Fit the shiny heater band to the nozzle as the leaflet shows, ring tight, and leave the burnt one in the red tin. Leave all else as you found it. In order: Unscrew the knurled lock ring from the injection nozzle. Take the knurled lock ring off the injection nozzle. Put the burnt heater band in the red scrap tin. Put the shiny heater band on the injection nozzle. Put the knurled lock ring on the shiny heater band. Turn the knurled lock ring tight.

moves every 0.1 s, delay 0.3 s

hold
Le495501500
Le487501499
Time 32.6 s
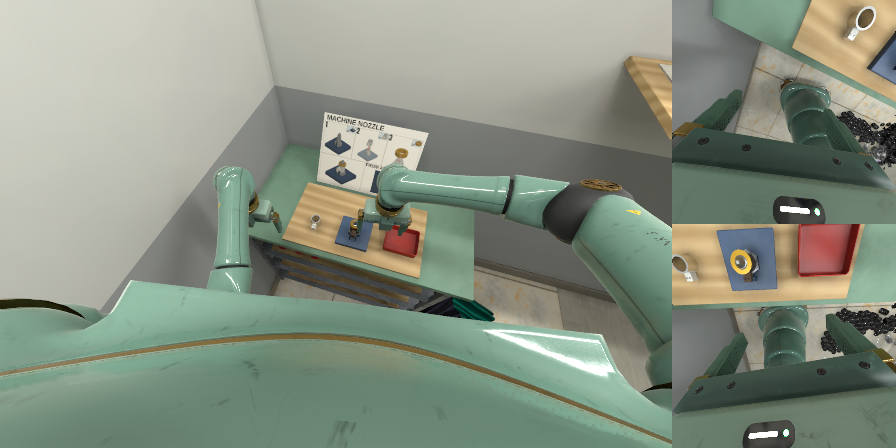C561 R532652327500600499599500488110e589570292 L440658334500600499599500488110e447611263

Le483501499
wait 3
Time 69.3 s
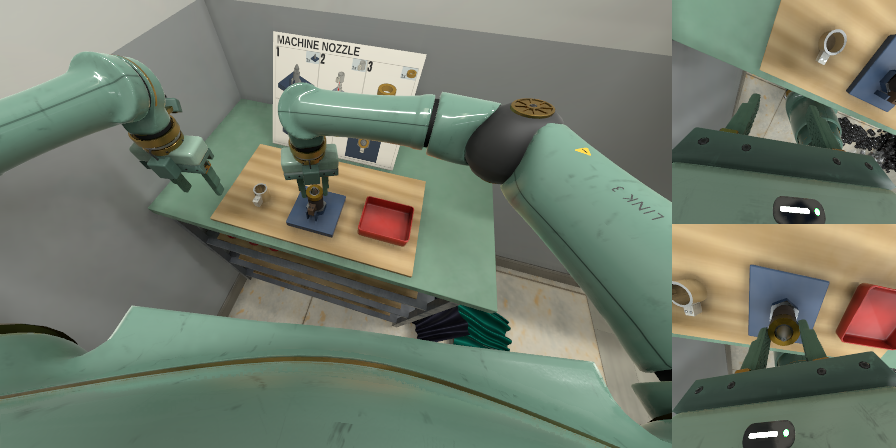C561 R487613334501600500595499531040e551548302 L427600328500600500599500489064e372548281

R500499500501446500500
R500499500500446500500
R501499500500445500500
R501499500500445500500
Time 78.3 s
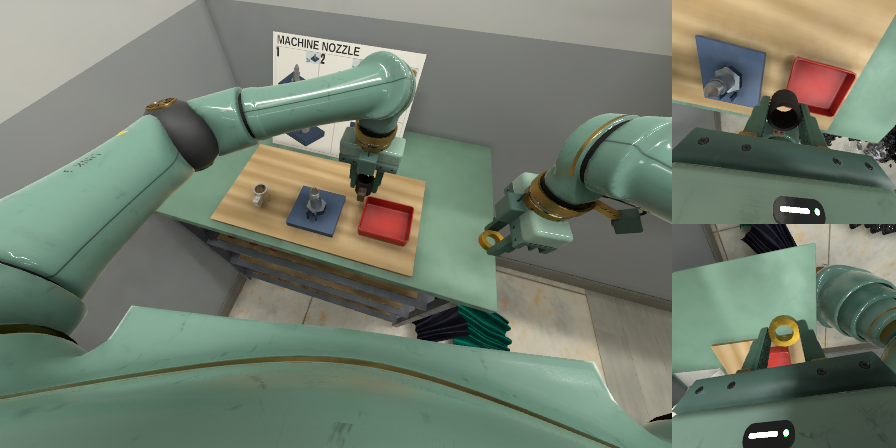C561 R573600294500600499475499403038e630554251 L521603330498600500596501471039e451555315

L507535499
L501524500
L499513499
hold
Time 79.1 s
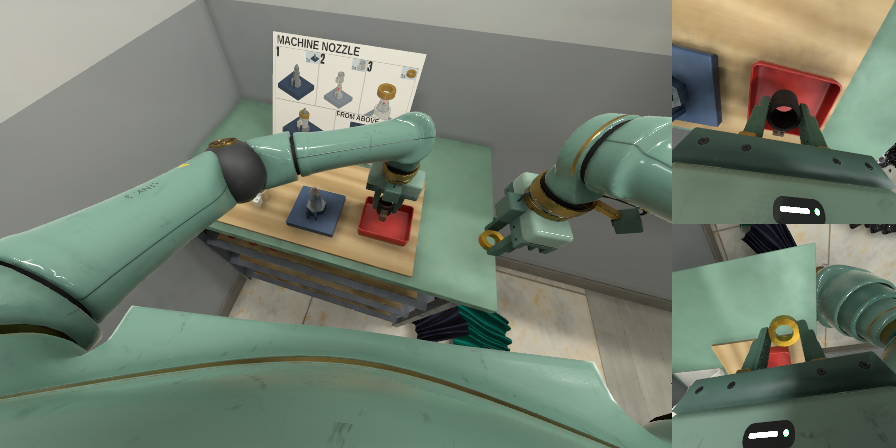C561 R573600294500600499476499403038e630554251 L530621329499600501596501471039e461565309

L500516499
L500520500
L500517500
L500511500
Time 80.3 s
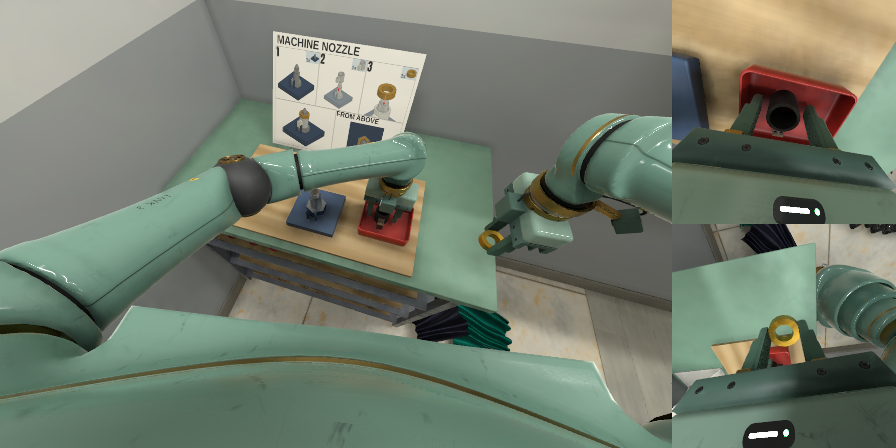C561 R573600294500600499475499403038e630554251 L530631329500600500596500471058e462570306

L499478500
L497464500
L494454501500500500507
L483453503
L470458506
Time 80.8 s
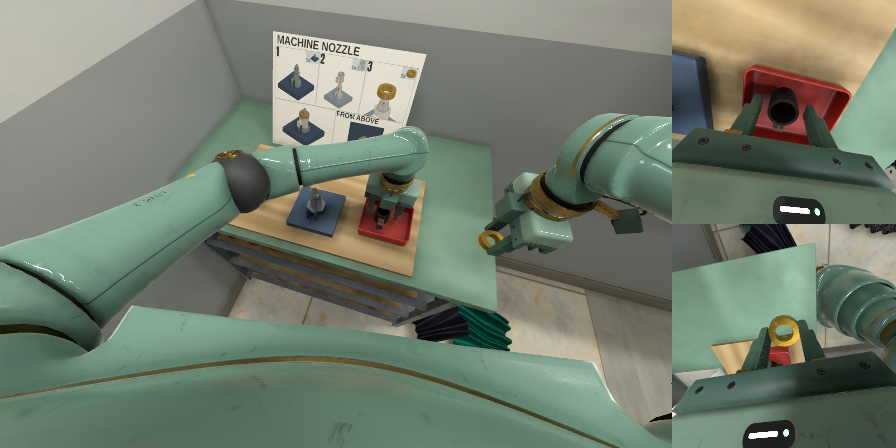C561 R573600294500600499476499403038e630554250 L530627329500600501596500471058e461568308

L459470508e462485511
L451481510e456492507
L448488511e453495504
L446492511e453496500
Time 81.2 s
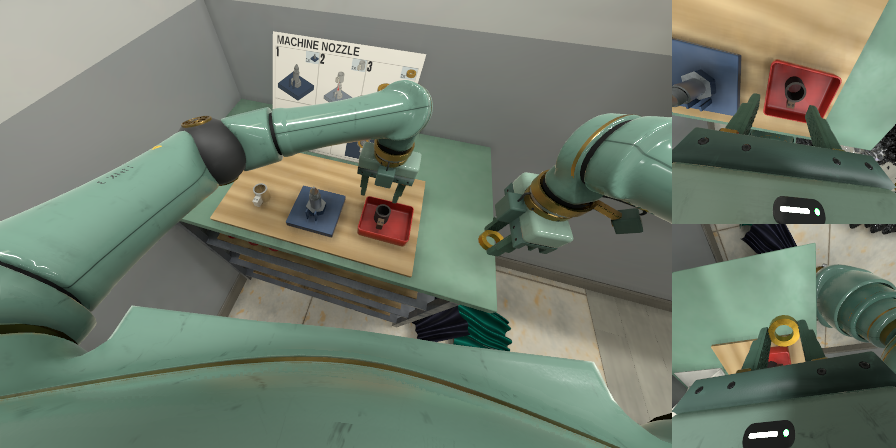C561 R573600294500600499476499403038e630554250 L521606331500600501596500471065e448557315

L446496511e453498496
L446498511e455500492
L446500511e457501489
L445501511e458501486
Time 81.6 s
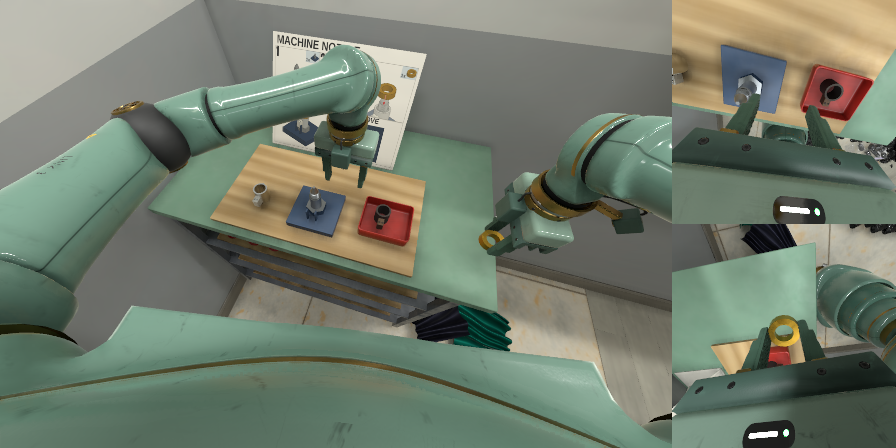C561 R573599294500600500475500403038e630554250 L498601336500600501596500471065e426555315

L446505511e461503484
L447506511e464504483
L447510511e467506481
L450514511500501501500e472508480
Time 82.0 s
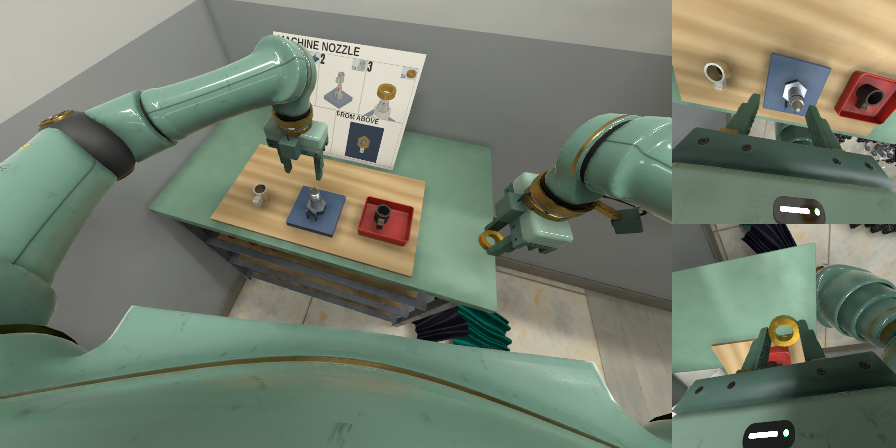C561 R573600294500600499476499403038e630554250 L475601341500600501596500471065e408556309

L459525509
L470535506
L484532503
L495523501
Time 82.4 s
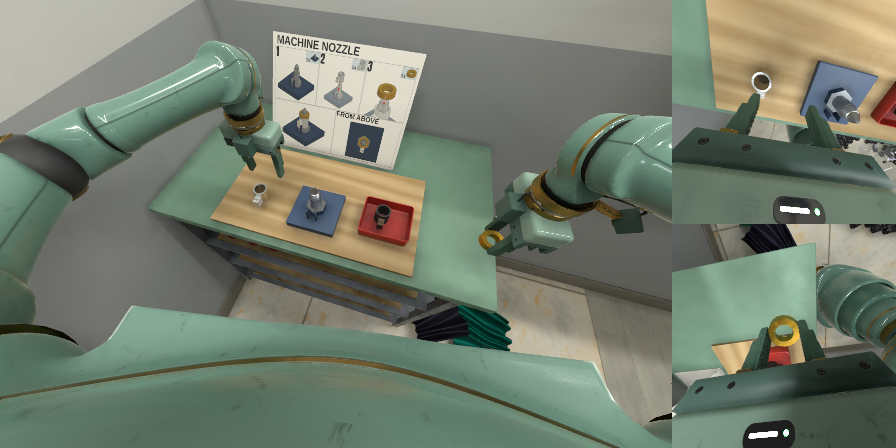C561 R573599294500600500476500403038e630554250 L455605346500600501595500470065e397559303

L500512500
L501504499
hold
hold
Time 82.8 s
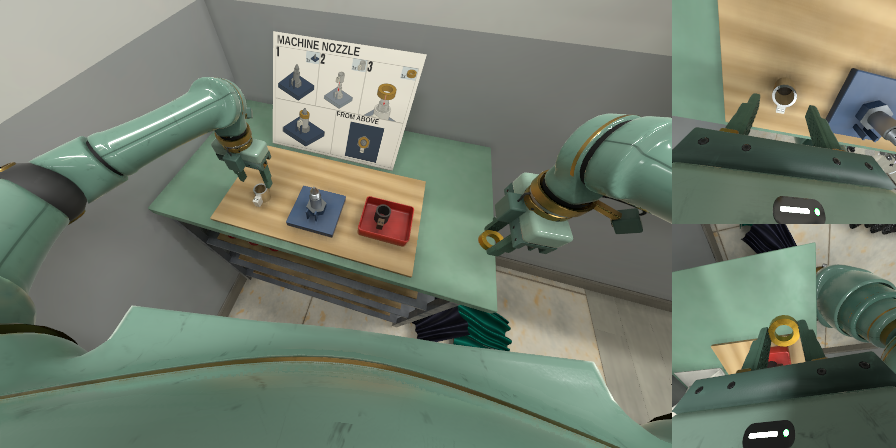C561 R573600294500600499475499403038e630554250 L447619348500600500595501470065e394565298

L500500500
hold
L500501500
L500505500
L500511500
L500519500500499500500
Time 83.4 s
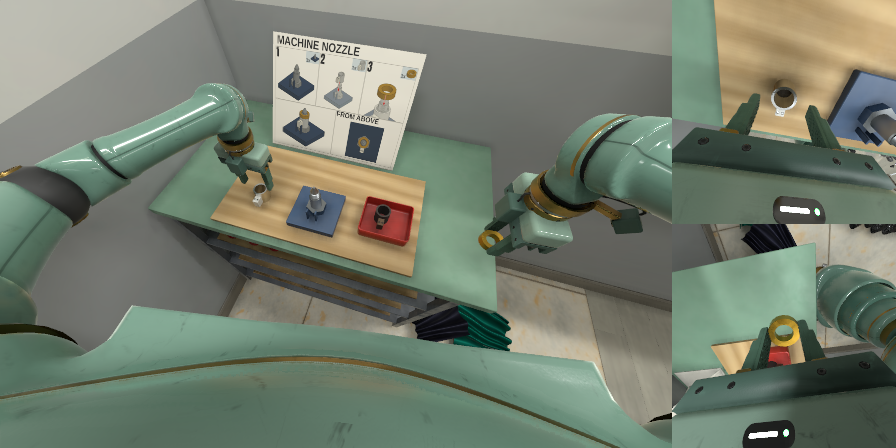C561 R573600294500600499475499403038e630554251 L447620348499600501595501470065e395566298

L500525500
L500522500
L500514500
L500507499
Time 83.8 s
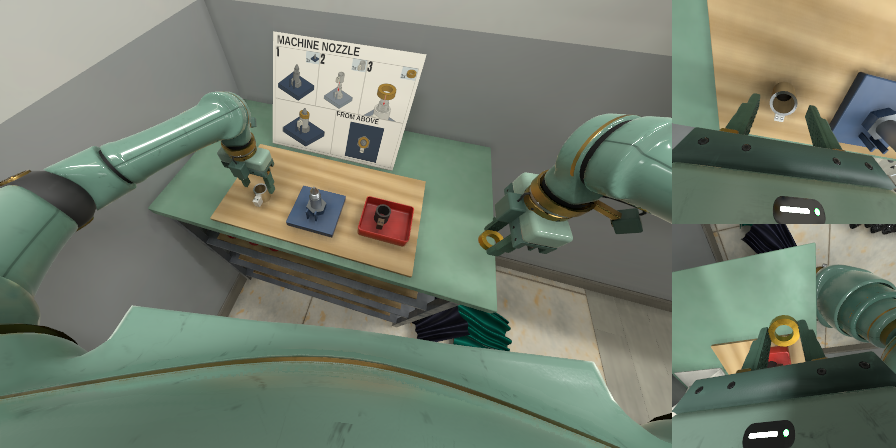C561 R573600294500600499476499403038e630554251 L447625348499600501595501470065e395568297

hold
hold
L499499500500500500465
hold
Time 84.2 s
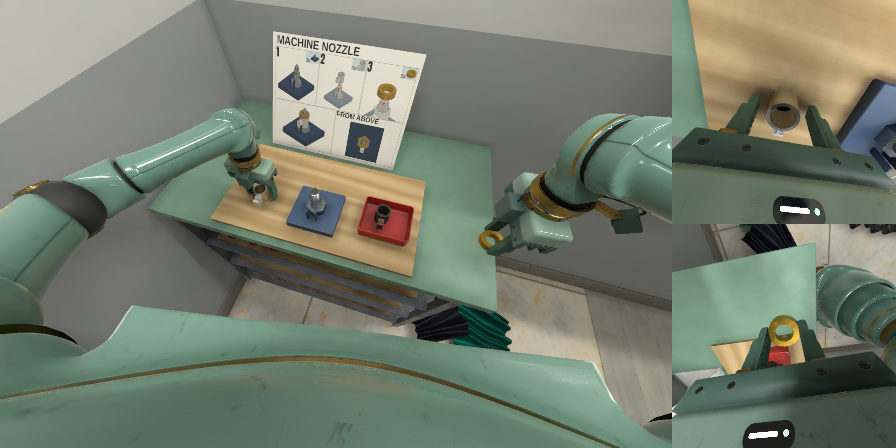C561 R573600294500600499476499403038e630554251 L447632348499600500596501470065e397572296

hold
hold
hold
hold
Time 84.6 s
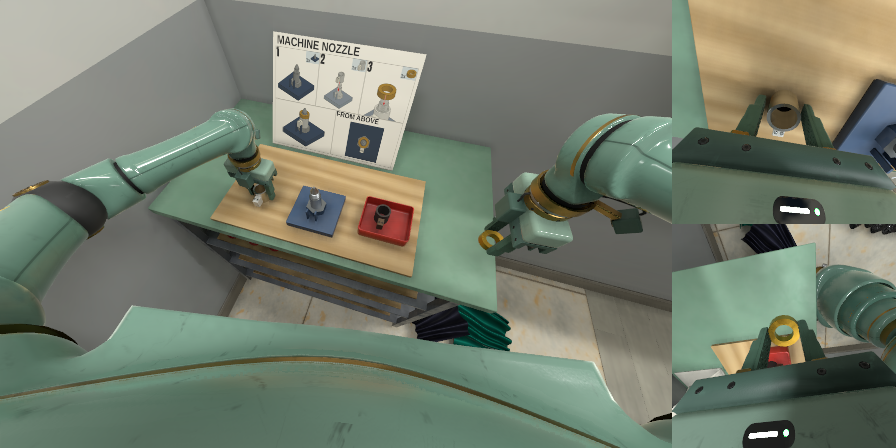C561 R573600294500600499475499403038e630554251 L447632348499600501595501470039e397572296

L500490500
L500478500
L501464499
L502453498
L509449497
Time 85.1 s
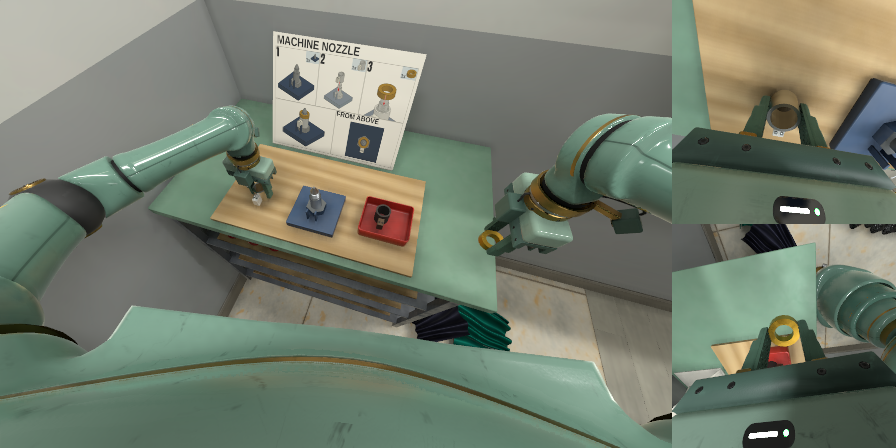C561 R573600294500600499475499403038e630554250 L447628348499600501596501470039e396569297

L518451494
L531462489
L542473485
L549484484e529494519
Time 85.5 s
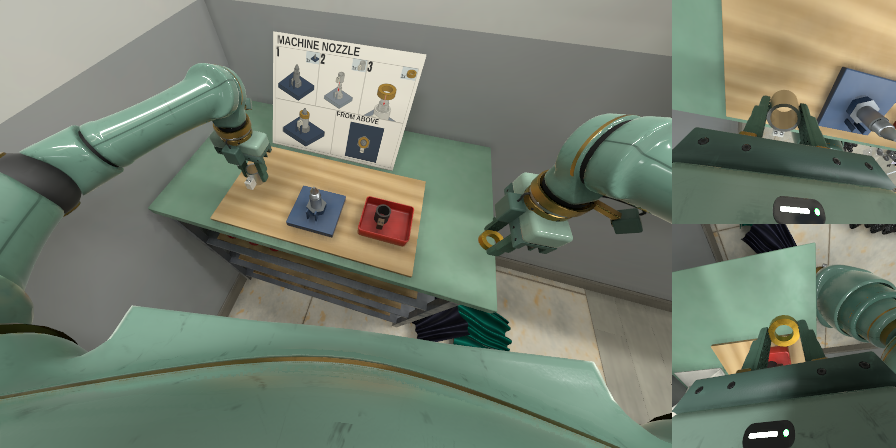C561 R573600294500600499475499403038e630554251 L451607347500600501596501471039e395559301

L551492483500501500500
L552497482
L548500484
L533505489
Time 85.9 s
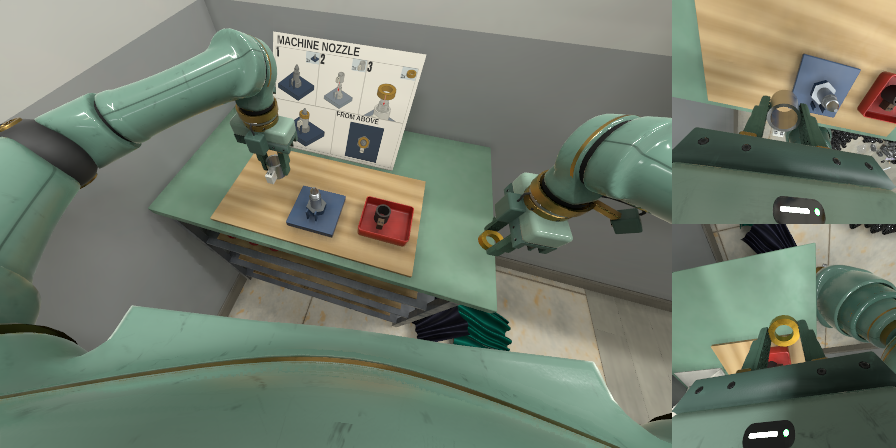C561 R573600294500600499476499403038e630554251 L468600341499600501596501470039e403555307

L517510494
L506508497
hold
hold
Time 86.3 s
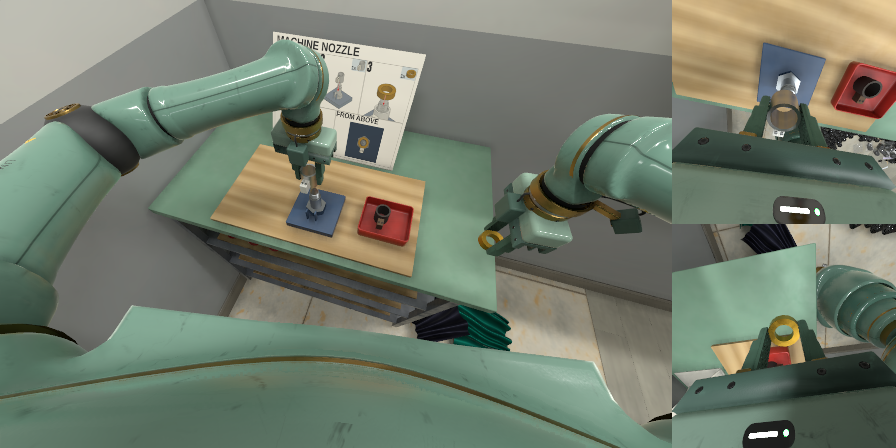C561 R573600294500600499476499403038e630554251 L486602335499600501595501470039e418555313

L500506499499500499500
L500513499499499499500e499515496
L500519500500499499500
L500521500
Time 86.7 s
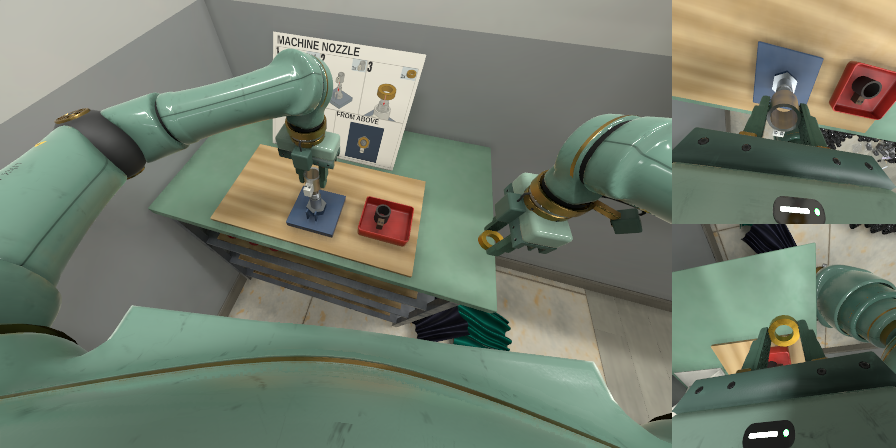C561 R573600294500600499476500403038e630554251 L486604335500600500595500470039e418557313

L500518499
L499514499
L500513500
L500516500
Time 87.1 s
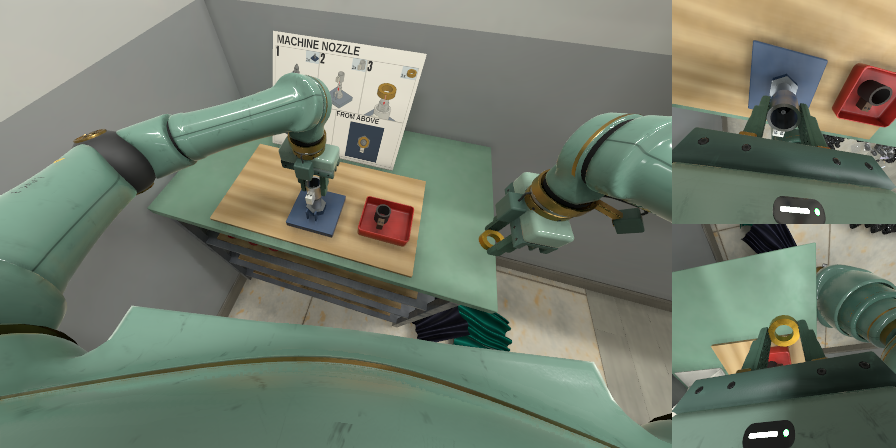C561 R573599294500600500475500403038e630554250 L486612335501600500596499470039e418563311

L500516500
L500515500
L500511500
L500507500
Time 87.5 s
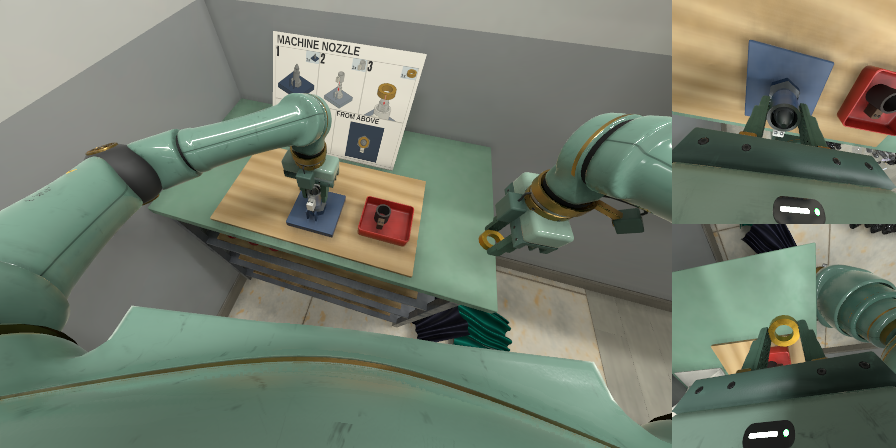C561 R573599294500600499475499403038e630554251 L486618335501600500596499470039e418567309

L500503500
hold
hold
R492500504 L500502500500500500526
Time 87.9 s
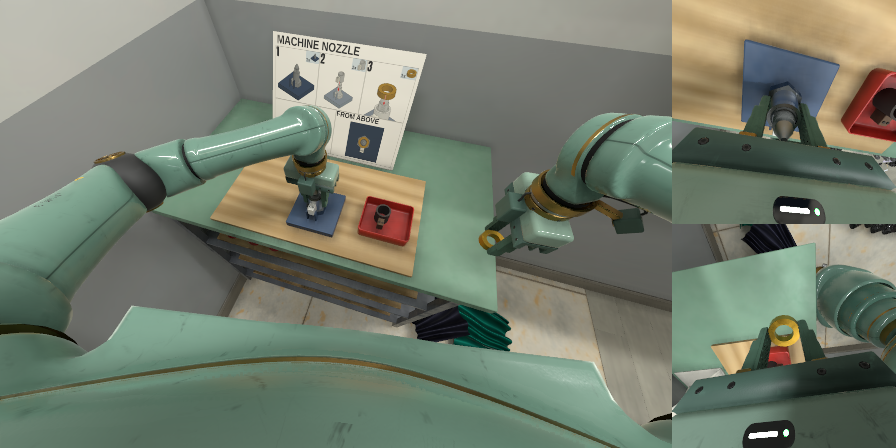C561 R573599294500600500475500403038e630554251 L486622335501600500596500470039e419570308

R483500508 L500500500
R470499513500501500500 L500492500
R460499517 L500480499
R454499520 L499466499
R453499521 L497455501e496473509
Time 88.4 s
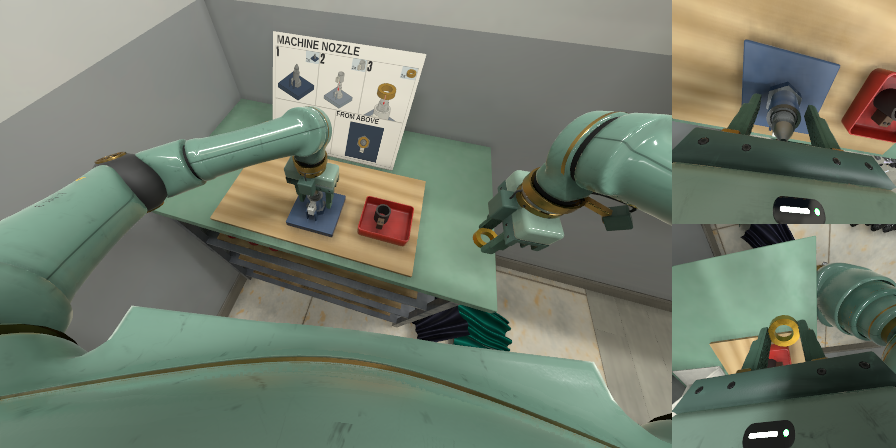C561 R570600296500600499476499403038e628555255 L486622335500600500596500470065e419570308

R453499521501501501500e462507539 L488456507
R453499520e460506535 L476465513
R452499520e458503532 L464481519
R452499521e457502529 L456493524
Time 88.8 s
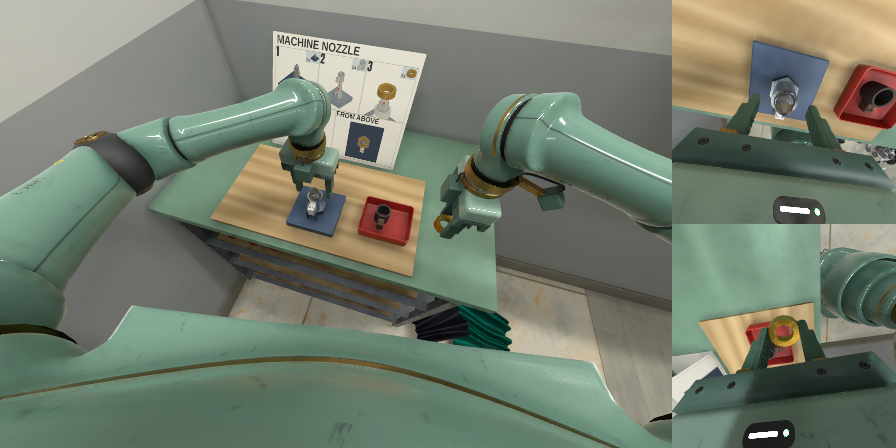C561 R551600305501600499474499403038e615558274 L486609335501600501596500470065e418561311

R452499521501501501500 L453499526
R453500521 L453500527
R453499521 L454500526
R453499520500501501500 L454500525
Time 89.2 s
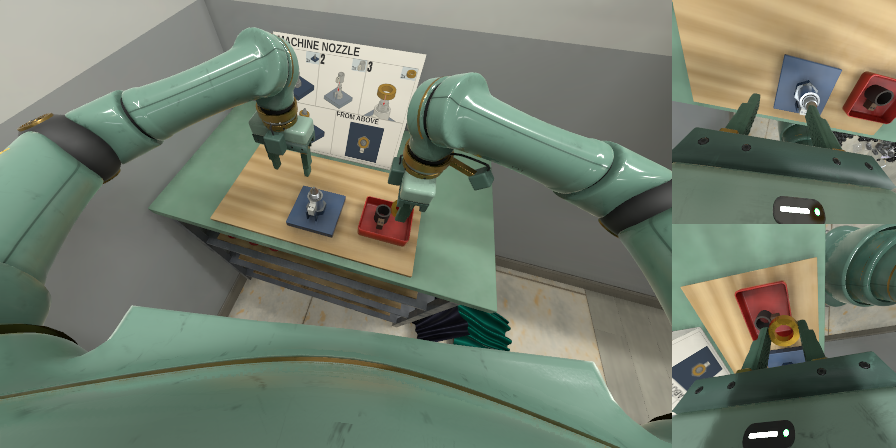C561 R531600314501600499474499404038e597560289 L472599343501600500596499470065e408556310

R453499520 L454500526
R453500521 L457500525
R454502521e448503502 L467500518e497503497
R458504518501501501500 L478500512
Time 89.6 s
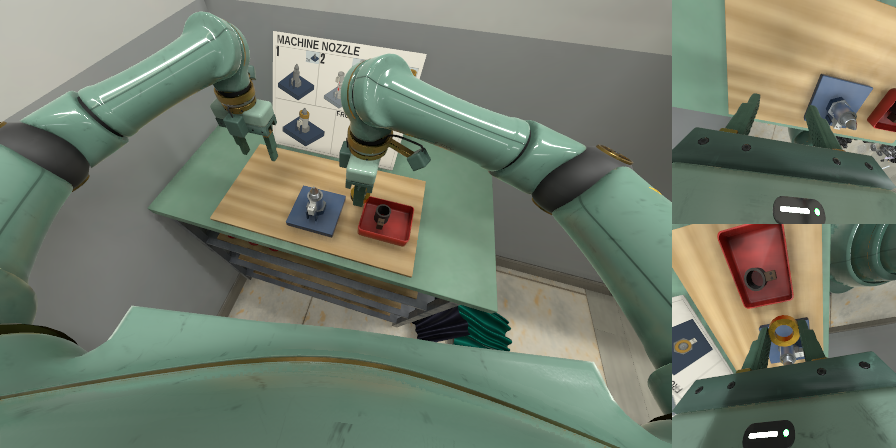C561 R508600325501600499472499404038e570558300 L449599357501600500595499470065e398555305

R472509512 L490500506
R486512506 L498499501
R496509502
L501499499500500500500
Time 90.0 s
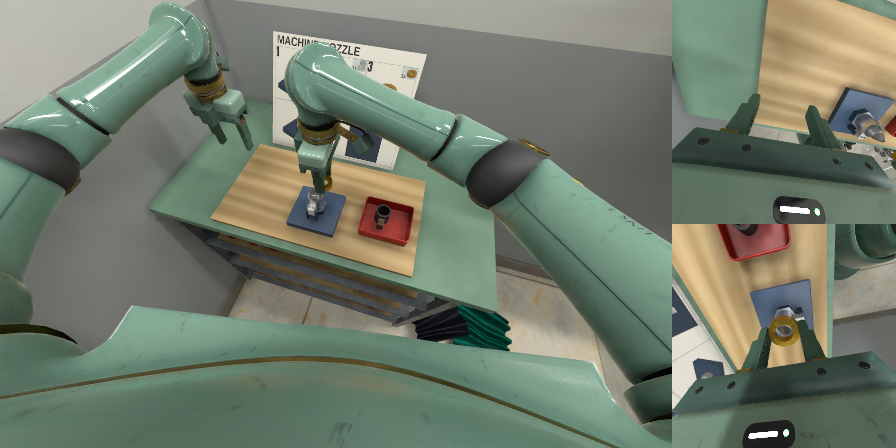C561 R489602333501600499471499404038e550559300 L436600364501600500596499470065e397556304

hold
hold
hold
hold
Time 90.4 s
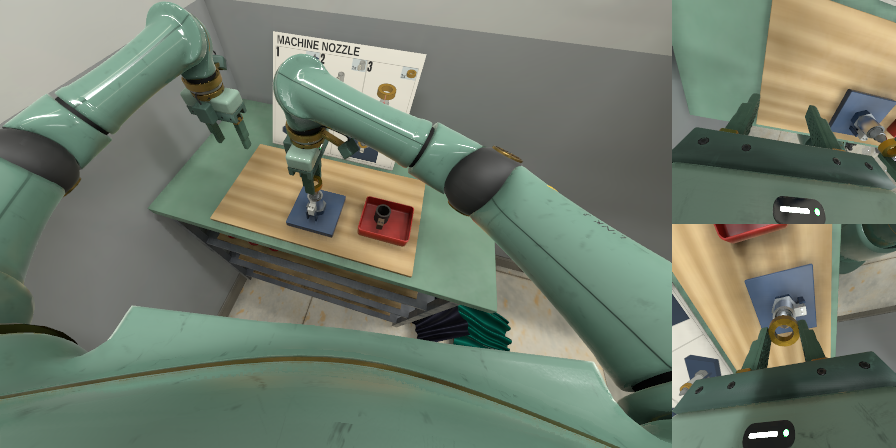C561 R487605334500600500471500404038e549560299 L436600365501600500595499470065e397556304

hold
L501499500
hold
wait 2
R500503499500500499500
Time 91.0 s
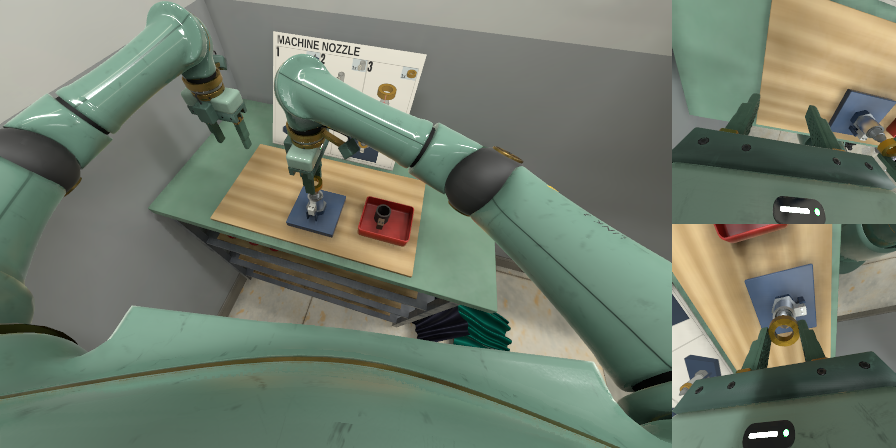C561 R487605334500600500471500404038e549561299 L436600365501600500595499470065e397556304

R501507499499500499500
R501510499
R500511500
R500510500
R500508499
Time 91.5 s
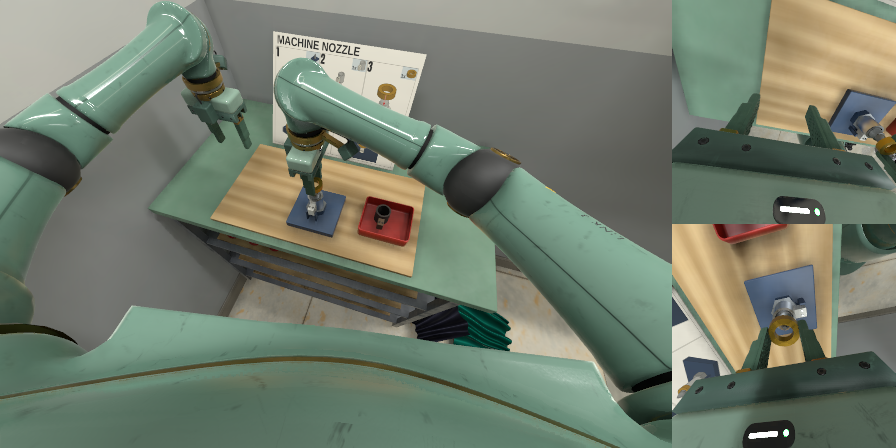C561 R487607334501600499471499404038e548562299 L436600365501600500595499470065e398556304

R500508499
R501507500501504500500
R500504500501524500500
R501501500500544500500
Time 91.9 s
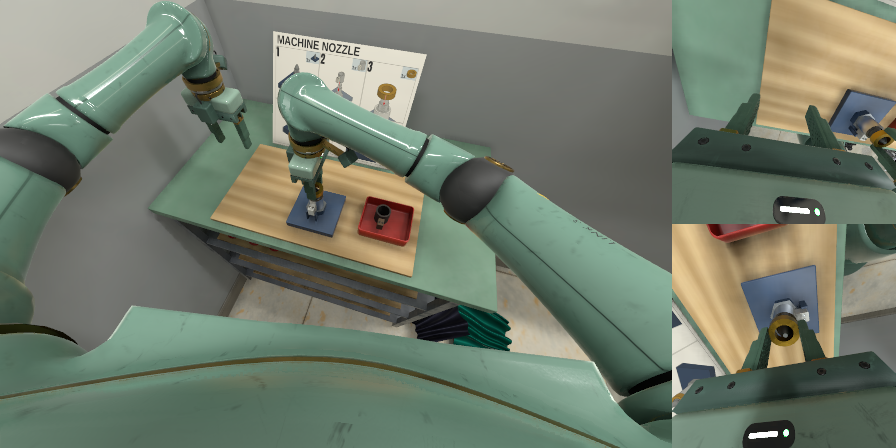C561 R487611334501600498471499404038e548564298 L436600365501600500595499470065e397556304

R501500501500553499500
R501500501500555499500
R501500501500556499500
R501500501500555499500
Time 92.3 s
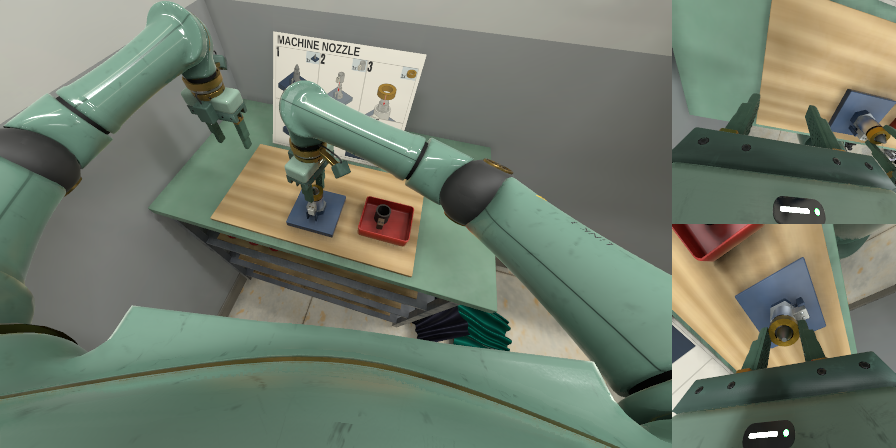C561 R487613334500600499433499426038e549563298 L436600365501600500596499470065e397556304

R501500501500555499500
R501500501500556499500
R501500501500556499500
R501500501500555499500
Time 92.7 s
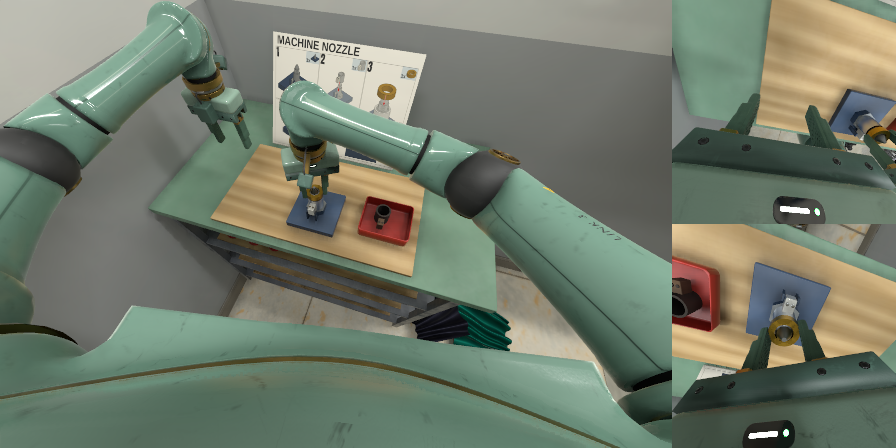C561 R487613334500600499400500500038e550560300 L436600365501600500596499470065e397556304

R501500501500555499500
R501500501500556499500
R501500500500556499500
R501500500500555499500
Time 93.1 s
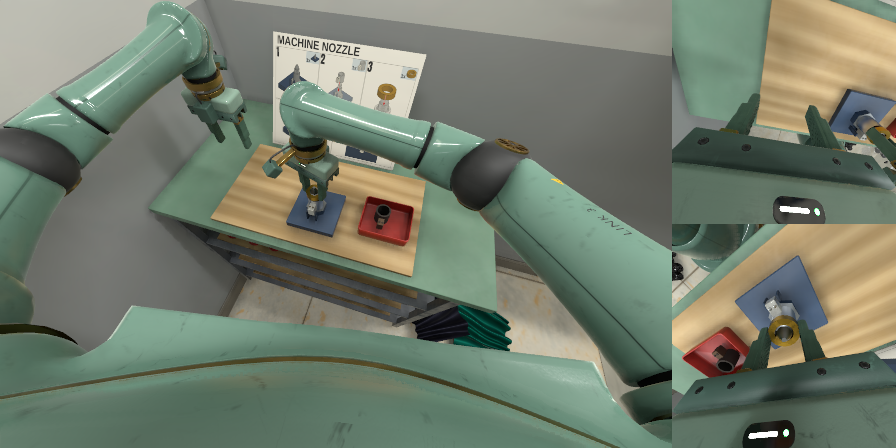C561 R487613334500600499433500574038e551557301 L436600365501600500595499470065e397556304

R501500500500555499500
R501500500499555499500
R501500500499555499500
R501500499499555499500
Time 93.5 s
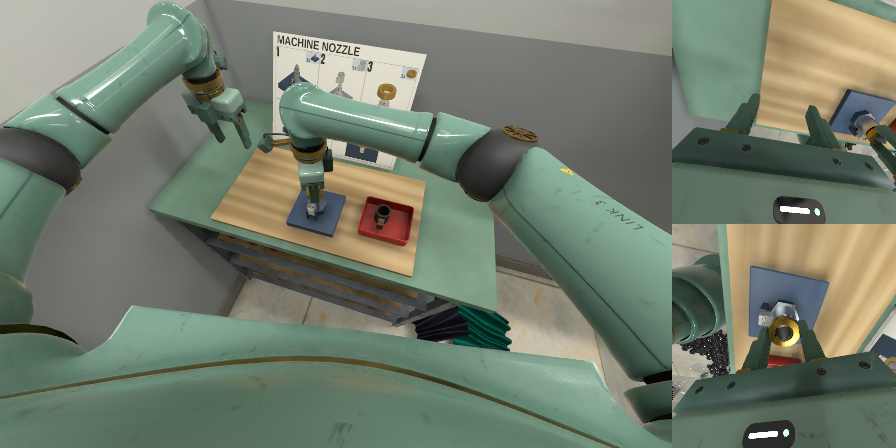C561 R487613334500600500511500599038e551553302 L436600365501600500595499470065e397556304

R501500499499555499500
R501500499499555499500
R501500499499555499500
R501501499500555499500
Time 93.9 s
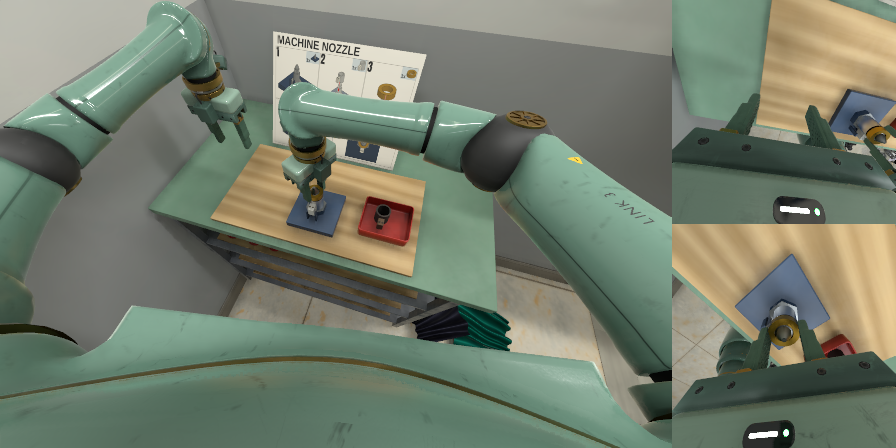C561 R487613335500600500575500566038e551550302 L436600365501600500595499470065e397556304

R500501499500555499500
R500501499500555499500
R500501498500554499500
R500501498500547499514
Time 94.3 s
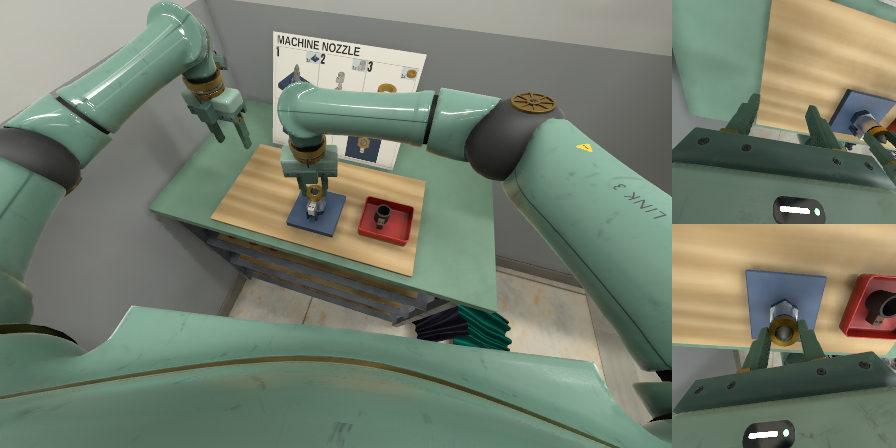C561 R487613335501600500598499478038e550544303 L436600365501600500595499470065e397556304

R500501499500509499500
R500500499500467500500
R500499500499449500500
R501499500500445500500
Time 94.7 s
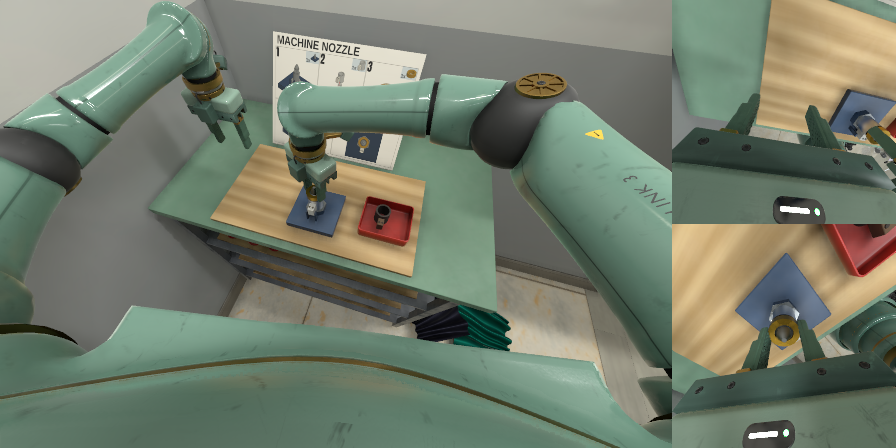C561 R487613335501600499562499421047e549541303 L436600365501600500596499470065e397556304

R500499500500445500500
R500500500500446500500
R500500499500446500500
R501499499500445500500
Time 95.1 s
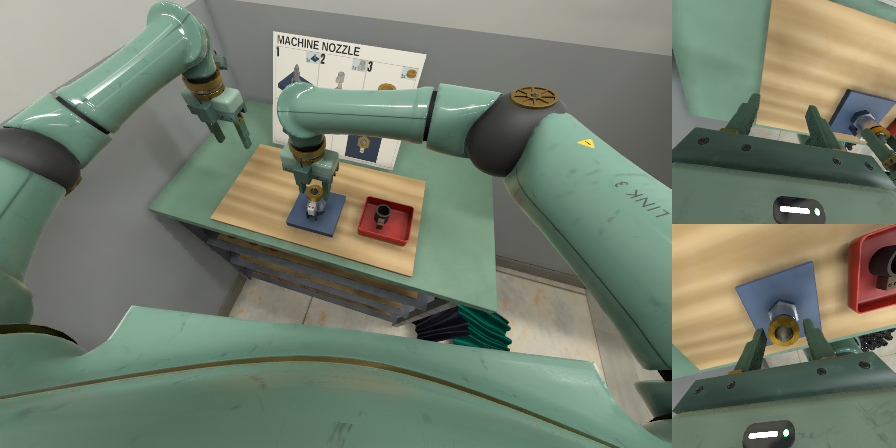C561 R487613335501600499599499484052e550546303 L436600365501600500595499470065e397556304

R500499500500445500500
R500500500500446500500
R500500500500446500500
R500500499500446500500
